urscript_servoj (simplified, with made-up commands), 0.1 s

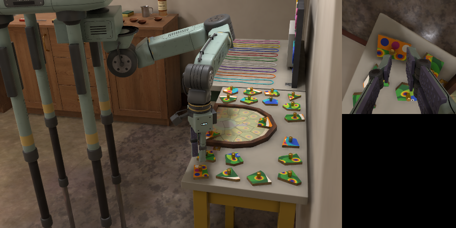R joints -2 105 91 113 -104 -84 -124, 486 -370 64, 0 0 -100, -24 97 0, 24. Torso joints 611. Base. Camera 447 -1404 707, -4 90 -44, 100 2 -5
servoj([-0.0404, 1.8353, 1.5869, 1.9703, -1.8134, -1.4575, -2.1572])
rq_move(205)
set_torso([0.611])
set_base([0.000, 0.000, 0.0000])

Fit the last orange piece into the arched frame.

servoj([-0.0067, 1.8179, 1.6015, 1.9492, -1.7896, -1.4475, -2.1418])
set_base([0.000, 0.000, 0.0001])
